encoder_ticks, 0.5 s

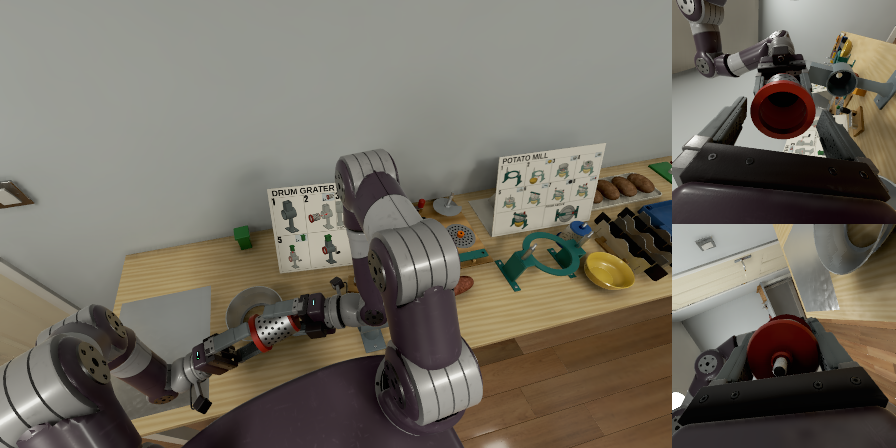R joints 5 42 37 130 -65 -80 -111, 304 -11 267, 36 87 -35, -26 -27 -93, 72. L joints 17 55 66 66 -109 -103 83, 296 47 251, 0 -96 27, -1 -27 -96, 94. Torso joints 913. Base. Camera 13 -29 934, 58 -24 -78, -38 -92 0
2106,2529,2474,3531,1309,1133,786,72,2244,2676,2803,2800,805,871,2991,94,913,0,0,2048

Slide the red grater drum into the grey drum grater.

2107,2529,2474,3531,1308,1133,786,62,2215,2666,2807,2812,832,869,2983,94,913,0,0,2048
